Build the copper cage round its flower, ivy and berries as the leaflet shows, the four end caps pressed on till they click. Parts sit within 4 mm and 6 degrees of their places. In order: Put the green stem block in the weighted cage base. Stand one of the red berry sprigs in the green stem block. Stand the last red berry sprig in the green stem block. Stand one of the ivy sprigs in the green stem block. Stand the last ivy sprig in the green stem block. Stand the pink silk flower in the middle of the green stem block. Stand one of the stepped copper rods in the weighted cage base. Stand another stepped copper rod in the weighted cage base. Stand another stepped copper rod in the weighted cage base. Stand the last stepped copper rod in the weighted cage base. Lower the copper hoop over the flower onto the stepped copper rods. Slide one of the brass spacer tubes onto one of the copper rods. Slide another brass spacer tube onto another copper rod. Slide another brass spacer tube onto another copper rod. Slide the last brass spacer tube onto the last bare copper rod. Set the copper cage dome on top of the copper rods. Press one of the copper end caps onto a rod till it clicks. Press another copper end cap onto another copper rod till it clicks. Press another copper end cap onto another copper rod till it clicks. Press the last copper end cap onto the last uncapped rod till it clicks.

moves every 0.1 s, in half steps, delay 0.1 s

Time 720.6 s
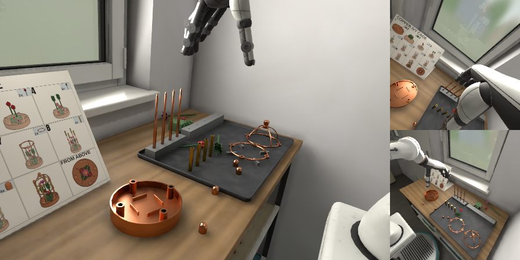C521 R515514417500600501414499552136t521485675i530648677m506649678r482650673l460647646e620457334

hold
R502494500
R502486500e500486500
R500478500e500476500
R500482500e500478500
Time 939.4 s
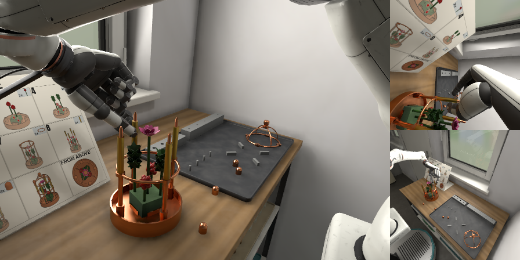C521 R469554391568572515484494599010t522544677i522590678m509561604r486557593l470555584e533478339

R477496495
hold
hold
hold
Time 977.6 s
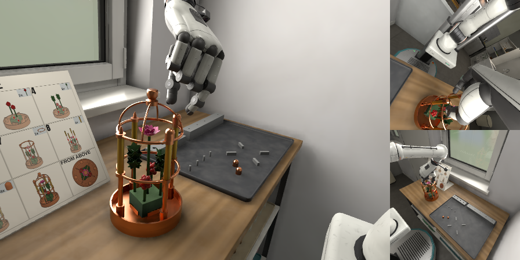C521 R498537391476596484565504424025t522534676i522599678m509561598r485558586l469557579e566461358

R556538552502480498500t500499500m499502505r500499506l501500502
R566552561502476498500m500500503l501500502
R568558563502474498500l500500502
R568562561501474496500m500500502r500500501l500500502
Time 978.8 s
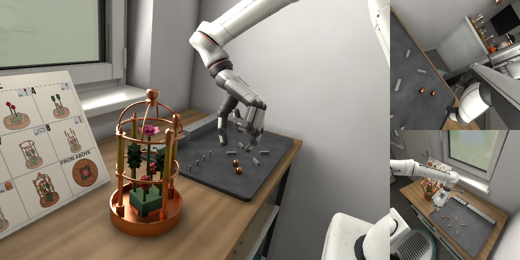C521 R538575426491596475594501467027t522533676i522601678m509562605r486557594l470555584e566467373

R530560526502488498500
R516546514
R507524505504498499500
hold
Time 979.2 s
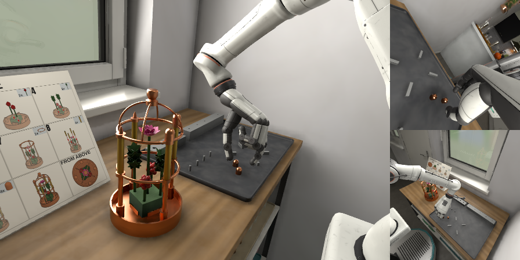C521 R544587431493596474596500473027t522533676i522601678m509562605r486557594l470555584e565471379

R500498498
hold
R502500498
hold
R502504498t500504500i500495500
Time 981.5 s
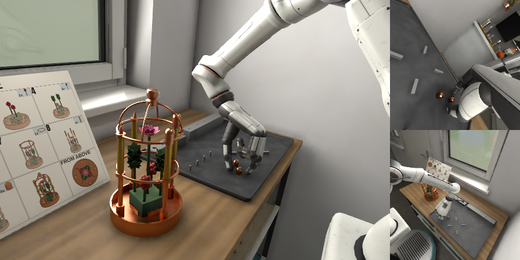C521 R544595431493597475596500474016t521540677i523593678m508562605r486557594l470555584e563474381

Rt500506500i500494500
R502500500502498500500
Rt500505500i501493500
Rt500505500i501493500
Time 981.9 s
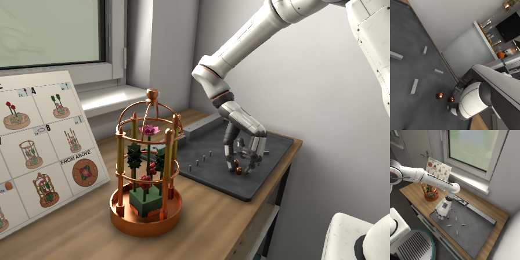C521 R544595431494597476597500474008t521545677i523589679m507561605r486557594l470555584e563474381

Rt500505500i502493500
R500502498500500502500t500505500i502492499
Rt500504499i501493498
Rt501510497i501487496m500500497r500501496l500501497
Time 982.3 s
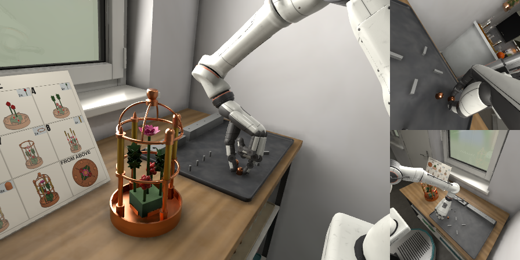C521 R544595431494597476597500474003t521549678i525584680m507561605r486557594l470555584e563473381

R500496500t502516494i502483493m501500495r500500496l501500496
R500488500t502517494i502483494r500500496l501501496
R502476498t502515495i501486495m501500495r500500496l501501496
R502470498t502510497i499492497m501500496r500500496
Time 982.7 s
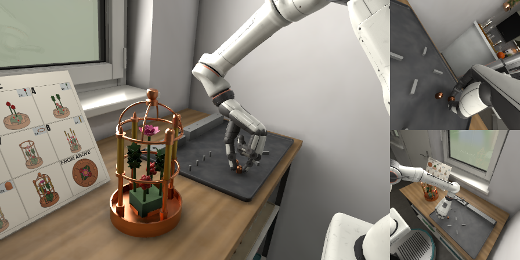C521 R544593431493597476597500474001t521549677i525582678m508562600r486557590l470556580e563473380

R502478500t502508498i499493498m501500496r500501496l501501497
Ri499493498m501500496r500501496l500501497
Rm500500496r500501496l500501497
Rm500500496r500501496l500501497
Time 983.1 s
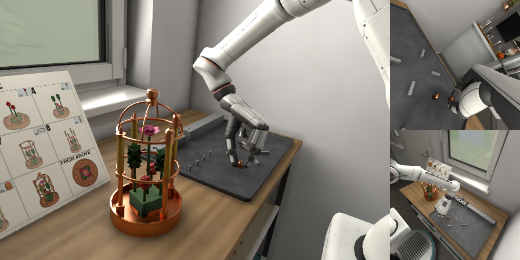C521 R544590431493597476597500474002t522549677i523583679m509562595r486558585l470558576e564471379

R497496496t500508498m500500496r500501497l500501497
R485486492500494500500m500501497r499502497
R467470485498486500500
R448454476498478500500m500502498r499502499
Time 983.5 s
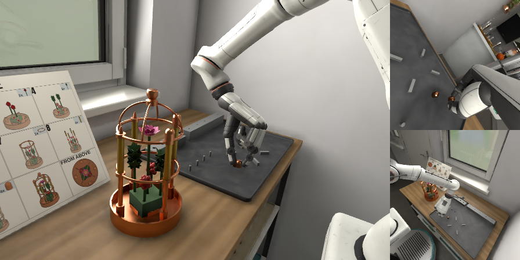C521 R542588430494597476597500478003t522548677i522583679m509563591r486559581l469559573e564471378

R435444469498474500500t500509497i501492497r500502499
R428438466498472500500t501511497i502490497
R424436465498470500500t501513496i502489496
R424436463498470500500t500514496i502487496
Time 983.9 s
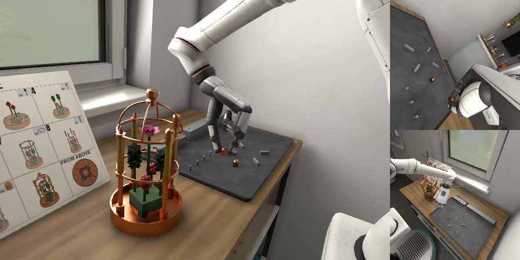C521 R527576424499596474600500497003t522549677i523582678m509564589r486561580l469559572e560469371

R426438463498472500500t501516495i502485495
R426436463498470500500t501517495i503484495
R426436463498470502500i503484495l500501500
R427436460498470502500
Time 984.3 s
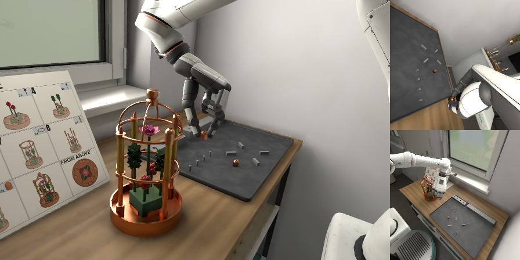C521 R511562417505596473598500520003t521549676i523582678m509564589r486561580l469559572e555468365

R427438460498470502500
R427440458498470502500
R429440456498470502500
R430442452499470504500
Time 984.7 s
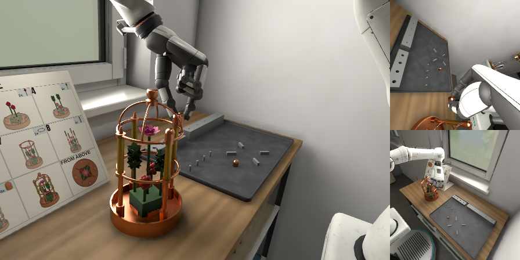C521 R495548409510596475591501541003t521549677i523582678m509564589r486561580l468560572e550469359

R429444448499468504500
R431452446499468504500
R435462445499470504500
R451478455498476502500
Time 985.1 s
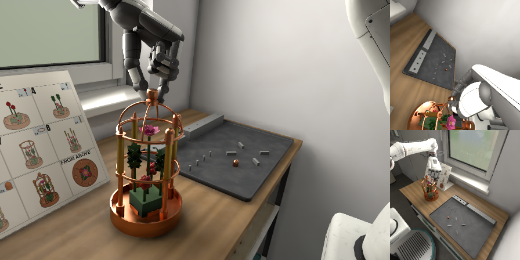C521 R480537398514596477579503561003t521549677i523582678m509564589r486561580l468560572e545471353

R464494465498484502500
R481512481498490502500
R493520493
R500516500
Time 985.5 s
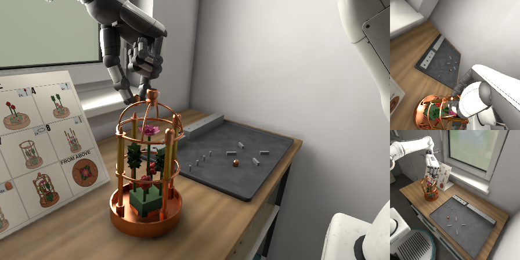C521 R473538392516596478572504570003t521549677i523582678m509564589r486561580l468560572e541473349

hold
R504498501t501514495i502486495
Rt500509497i500491497
Rt500508498i500493498
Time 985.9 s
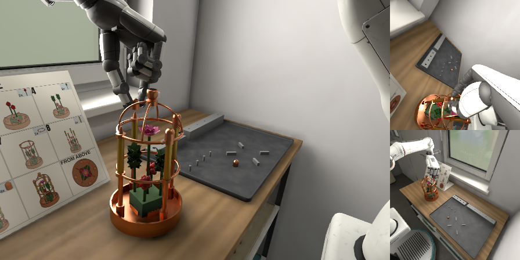C521 R472539392515596478572504570003t521549676i523582678m509564589r486561580l468560572e541473349

hold
hold
R504498501
hold
hold
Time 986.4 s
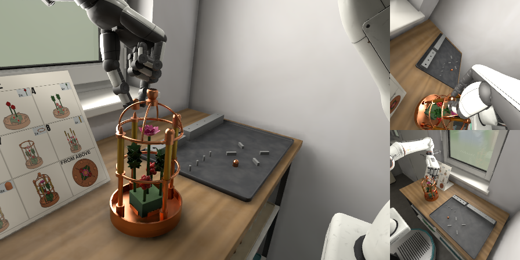C521 R473539392515596478572504570003t521549677i522583679m509564589r486561580l468560572e541473349

hold
R502504502500500502500t500510497i502490497
R502510502501500504500
R504514499501500504500
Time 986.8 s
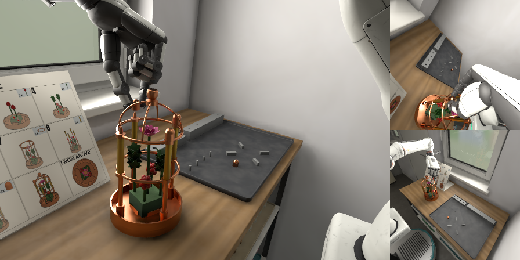C521 R473540392515596478572505570003t521549677i523583679m509564589r486561580l468560572e541473349

R504514499t501511497i502489497
R502514500t501510497i501490497
R502512502
R502512500
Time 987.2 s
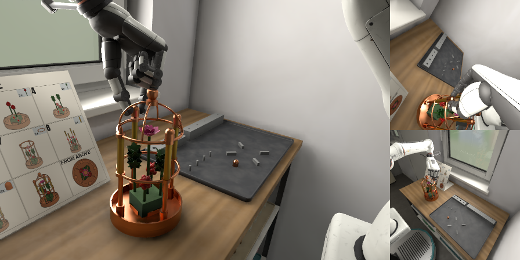C521 R472543392514597478572505570003t520549676i523583679m509564589r486561580l468560572e542472349

R504510499
Rt501511497i502489497
Rt502514496i502487496
R502500500t502516495i502485495
R502496500t502518495i502483494
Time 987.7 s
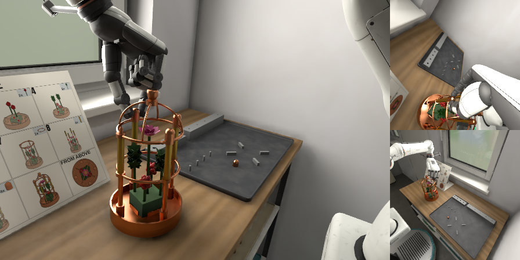C521 R473545392513597479572506570003t520549676i523582679m509564589r486561580l468560572e542472349

R502492500t502520494i503481493
R502490502t502518495i503483494
Rt502515495i503485495
Rt502517495i503483494
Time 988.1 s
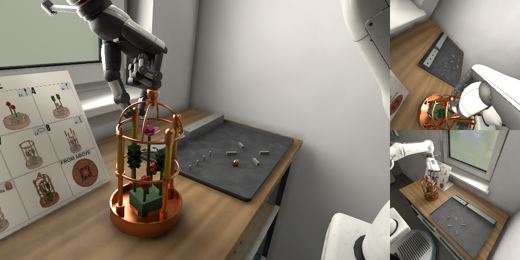C521 R472544392513597478572506570002t520550676i522582679m509564589r486561580l468560572e542472349

R504494499t503519494i503481493
Rt503521493i503479492
hold
hold
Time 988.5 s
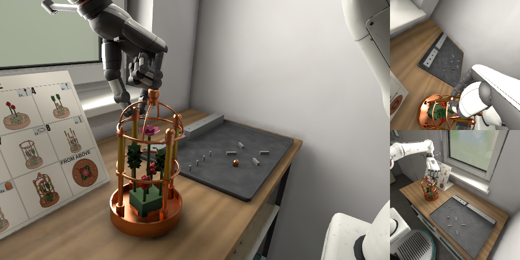C521 R473544392513597478572506569002t520550676i523582679m509564589r486561580l468560572e542472349

R502500502
R502504502
R502504502
hold
Rt502515495i502485495
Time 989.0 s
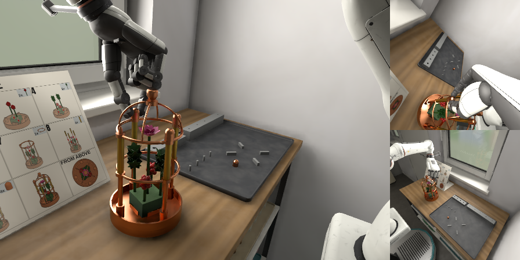C521 R472544392513597478572506569002t520550676i523582678m509564589r486561580l468560572e542472349

Rt501509497i501491497m500500499r500500499
Rt501507498i501493498
Rt501503499i501498499m499500500
R504498499t500501500i501500500m500500501r500500501
R504496499t500499500i500501500
Rt500499500i499501500
R502496500t500498500i499502500
R502492500t500495500i499506500m500499502r500499502l500499502
R502478500t501490500i499512499m500500503r500497504l500500504
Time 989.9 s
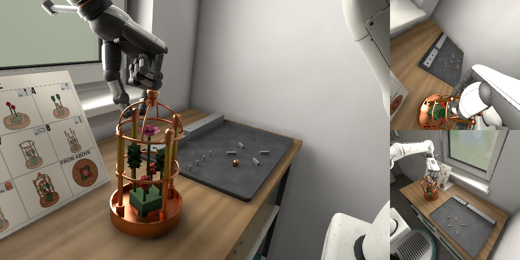C521 R473544392513597478572506570006t520547677i522585679m510564589r486561580l468560572e542472349

R504466501t501486500i499514499m500498506r500499504l501498505
R507462507500498500500t501490500m499498510r500498509l502497508
R514468514500496498500m499499506l502496505
R529482530499490496500r500499507l500499503
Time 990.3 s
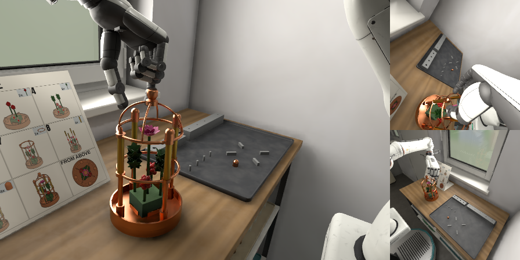C521 R473538392513597479571506570026t521534677i521599678m509562596r486559586l469557579e543472349

R546496548499484492500m500500503l500500503
R560510562499480490500m500500503r500500502
R569522567499478490500m500500503r500500501
R573534566499476490500i500499500m500500503
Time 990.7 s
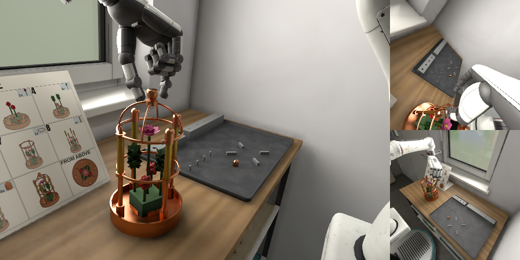C521 R482537401521596479564503577028t521532677i521601678m509562601r486558593l469556584e548468350

R574540562499476492500m500500503
R573546558501476492500m500500503
R573548554501476492500
R573552552501476492500
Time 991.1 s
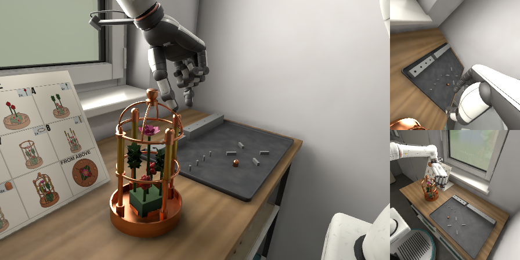C521 R498546415531593482549501587027t521532677i522601678m509561604r486557593l469556584e557463351

R575554551503476491500
R574556548503474493500
R576558545501474494500
R574558546501476494500
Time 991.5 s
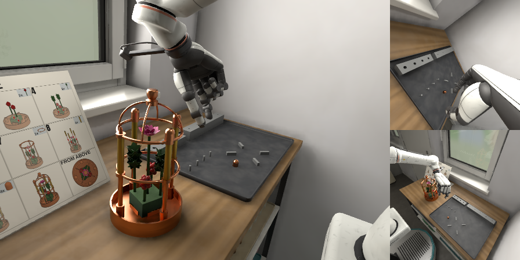C521 R514558426540591488532499595027t521532677i522601678m509561605r486557593l469556584e565459352

R574560546501476494500
R571562544501476494500
R569564542501476494500
R560566537501480496500
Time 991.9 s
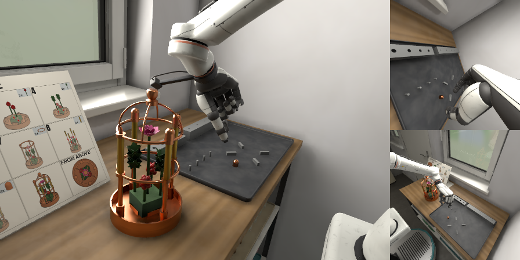C521 R530571436546588494514499599027t521532677i522601678m509561605r486557593l469556584e570458353

R551566529500484498500
R533558517502488498500
R517544508502494500500
R506524501
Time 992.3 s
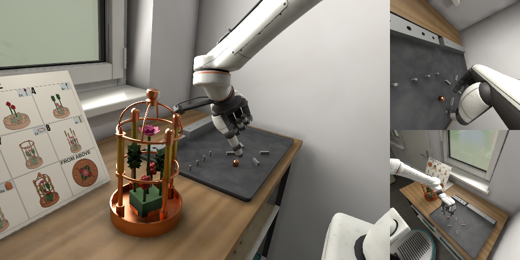C521 R541585443550587499502500600027t521532677i522601678m509561605r486557593l469556584e570459357

hold
hold
R500498500
R500500500t500503500i500498500
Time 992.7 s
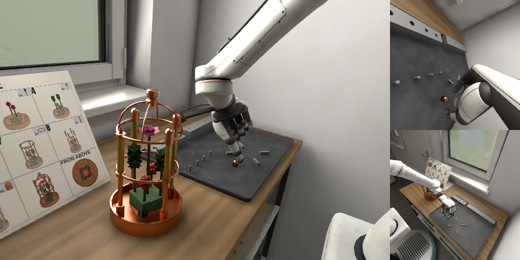C521 R542588443550587500501500600027t521532677i522601678m509561605r486557593l469556584e569460358

R500510500502498500500t500505500i500496500
R500520498
R502524498t500504500i500496500
R500520500t500503500i499496500
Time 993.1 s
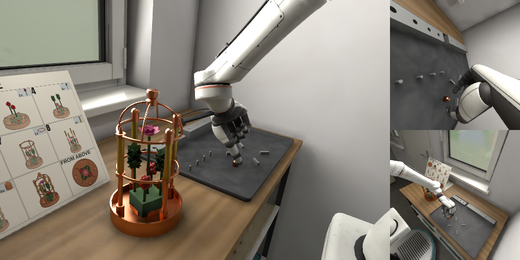C521 R542591443550587501500499600021t521537677i522598678m509561605r486557593l469556584e568460359

R500518500t501500500i499500500
R500514500t500504499i500496499m500500498r500500498l501500498
R502508500t500501500i500498500m500500501r500500501l501499501
Rt500502500i501497500m500501500r499500500l501500500
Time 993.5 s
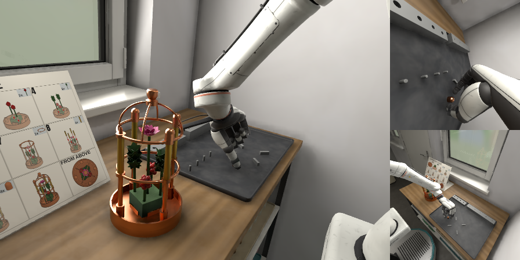C521 R541595443550587501500499600017t522540676i522594678m509562604r486557593l470556583e566462361

Rt500503499i500497499m500500497r500500497l500500497
Rt500499500i500499500m500500501r500500501l500500501
Rt500502500i500498500m500500501r500500501l500500501
Rt500502500i500498500m500500497r500501498l500501498
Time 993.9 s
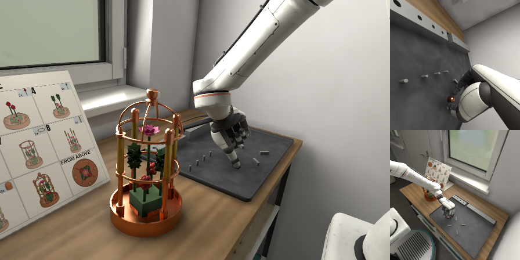C521 R542595443550587501500499600014t522541676i522592678m509561604r486557593l470555583e565462362

Rm500500495r500500496l501500496
R500500498t499497500i499502500m500500502r500500501l500499501
Rm499500503l500500503
Rm499500503l500500503
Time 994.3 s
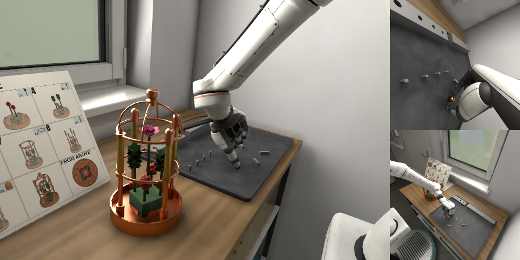C521 R541595443550587501500499600013t521542676i522592677m509561603r486557592l470555583e565462362

Rt500499501m500500502
hold
Rt500505500i500497500
R502500500t500506500
R502500500500502500500t500506500
Rt500504500i500496500
